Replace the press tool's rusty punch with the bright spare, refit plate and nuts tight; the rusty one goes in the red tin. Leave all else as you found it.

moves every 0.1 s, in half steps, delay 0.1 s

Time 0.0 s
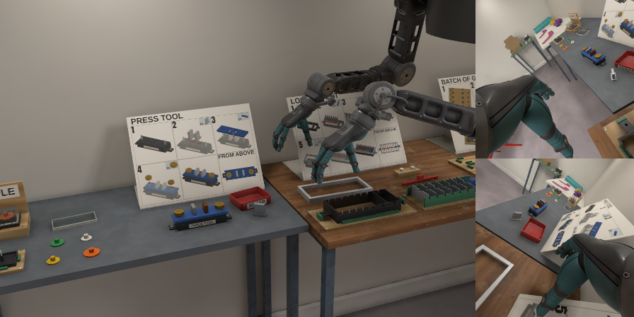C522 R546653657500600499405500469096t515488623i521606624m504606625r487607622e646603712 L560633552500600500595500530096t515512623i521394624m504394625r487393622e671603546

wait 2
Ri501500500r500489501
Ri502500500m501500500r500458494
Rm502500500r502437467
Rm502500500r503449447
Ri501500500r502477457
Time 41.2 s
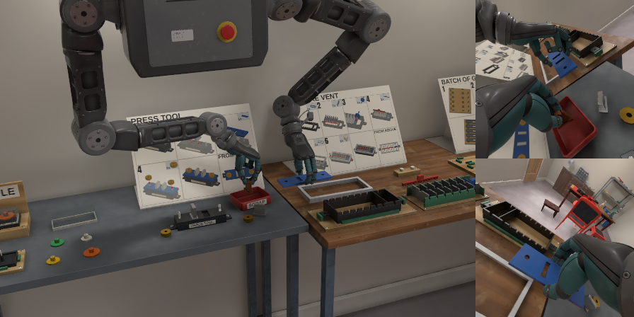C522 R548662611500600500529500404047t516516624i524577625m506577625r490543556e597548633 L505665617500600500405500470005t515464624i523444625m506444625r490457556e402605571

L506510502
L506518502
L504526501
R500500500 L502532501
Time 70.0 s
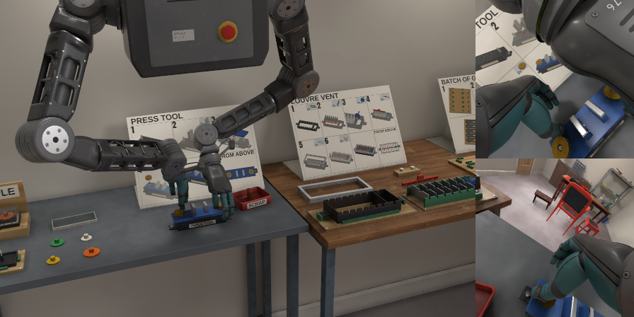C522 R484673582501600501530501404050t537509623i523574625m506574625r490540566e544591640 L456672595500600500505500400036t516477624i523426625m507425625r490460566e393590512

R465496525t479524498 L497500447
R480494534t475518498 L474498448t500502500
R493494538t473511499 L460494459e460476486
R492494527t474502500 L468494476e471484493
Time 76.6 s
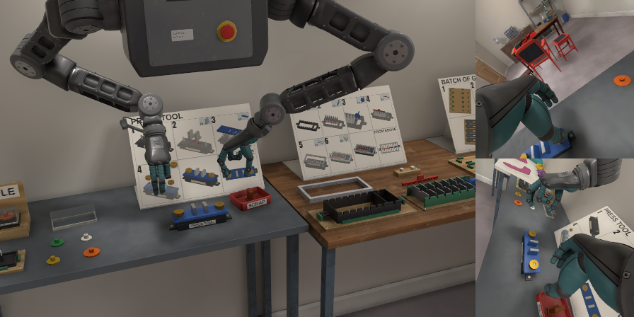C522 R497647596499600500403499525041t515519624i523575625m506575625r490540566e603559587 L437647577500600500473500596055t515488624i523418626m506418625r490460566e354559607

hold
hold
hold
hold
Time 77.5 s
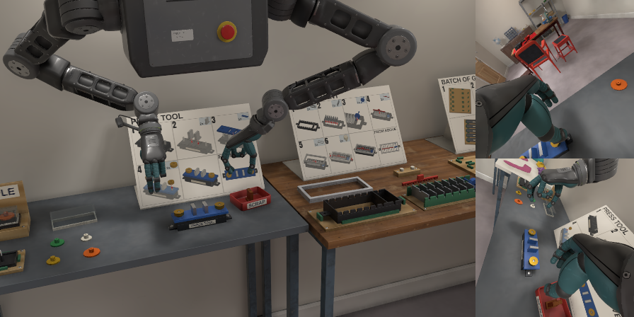C522 R498647596500600500403500525041t515519624i523575625m506575625r490540566e603559587 L436647577500600500474500596055t515488624i523418626m506418625r490460566e353559606

hold
hold
hold
hold
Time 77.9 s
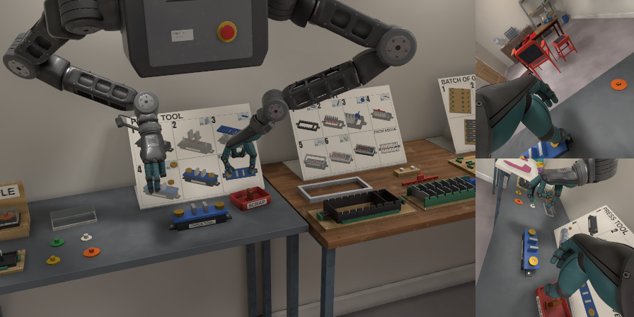C522 R498647596500600500403500525041t515519624i523575625m506575625r490540566e603559587 L436647577500600500474500596055t515488624i523418626m506418625r490460566e353559606

hold
hold
hold
hold
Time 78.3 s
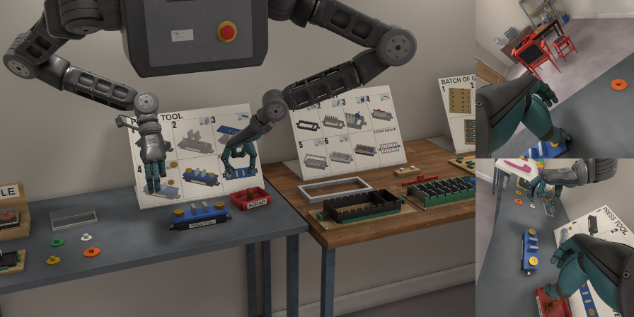C522 R498647596500600500403500525041t515519624i523575625m506575625r490540566e603559587 L436647577500600500474500596055t515488624i523418626m506418625r490460566e353559606

done
